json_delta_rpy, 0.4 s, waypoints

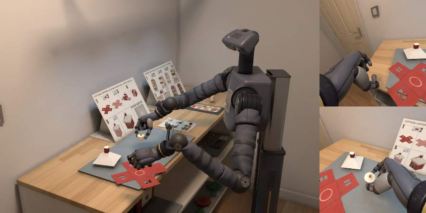R 560 29 123, 25 43 -86, 90 -42 5, 21, tips 17 20 124, 15 68 125, 6 45 66, -10 42 58, -22 41 53. L 541 378 148, 34 -35 -87, -93 -24 -26, 18, tips 17 -24 106, 17 -70 107, 6 -43 74, -10 -40 66, -21 -39 60. Camera 403 1693 903, 3 -94 -35, -100 -4 0

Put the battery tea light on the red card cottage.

{"right": {"position": {"x": -0.8, "y": 54.3, "z": -2.9}, "rotation": {"roll": -0.1, "pitch": -0.2, "yaw": 5.1}, "grip": 0.06, "thumb": {"thumb_x": -0.4, "thumb_y": 5.6, "thumb_z": -0.7}, "index": {"index_x": 1.3, "index_y": -5.9, "index_z": -1.1}, "middle": {"middle_x": 0.0, "middle_y": 0.0, "middle_z": -0.1}, "ring": {"ring_x": -0.1, "ring_y": -0.2, "ring_z": -0.2}, "little": {"little_x": 0.2, "little_y": 0.0, "little_z": -0.3}}, "left": {"position": {"x": -0.2, "y": 0.1, "z": -0.2}, "grip": 0.19, "thumb": {"thumb_x": -0.2, "thumb_y": 0.4, "thumb_z": 0.4}, "index": {"index_x": 0.0, "index_y": -0.1, "index_z": 0.0}, "middle": {"middle_x": 0.0, "middle_y": -0.3, "middle_z": 0.1}, "ring": {"ring_x": 0.4, "ring_y": -0.1, "ring_z": 0.1}, "little": {"little_x": 0.6, "little_y": -0.1, "little_z": 0.2}}}
